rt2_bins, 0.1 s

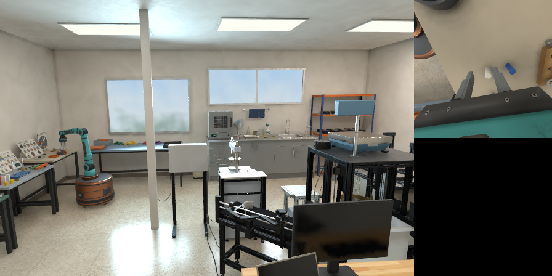R 495 -424 111, 0 1 -100, 97 -23 0, 42. Base. Camera -508 4426 897, -33 -93 -16, -94 33 -1

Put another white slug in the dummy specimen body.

0 128 124 121 128 128 128 158 128 128 128
